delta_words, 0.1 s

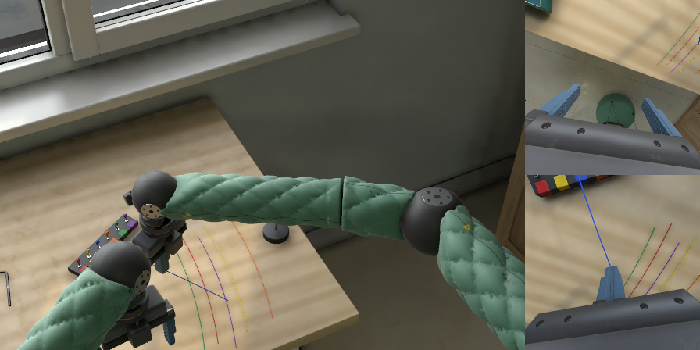R -214 1345 1124, -4 100 3, 55 0 84, 0. L -217 1195 815, 0 100 0, 85 0 53, 110. Camera 2152, -1 70 72, 100 1 0

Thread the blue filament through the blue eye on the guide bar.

R left 2 away 1 tipaway 0 L right 0
